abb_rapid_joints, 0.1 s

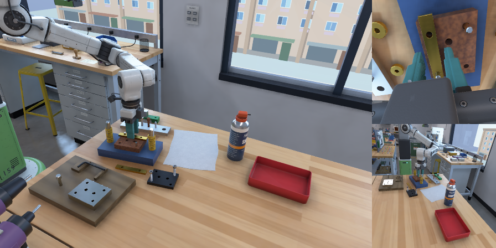R joints -64 65 94 98 -65 -90 -44, 761 68 78, -1 0 -100, 16 -99 0, 31. Torso joints 593. Base. Camera 1285 -685 667, -31 80 -51, 92 39 4
MoveAbsJ [-63.9,64.6,94.0,98.1,-64.7,-90.0,-44.1], vmax, fine, tool0;
g_MoveTo 31.3;
Set_torso [593.5];
Set_base [0.0,0.0,0.0];

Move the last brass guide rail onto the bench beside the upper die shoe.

MoveAbsJ [-64.0,63.8,94.7,97.3,-63.8,-89.1,-43.5], vmax, fine, tool0;
Set_base [-0.1,0.0,0.0];
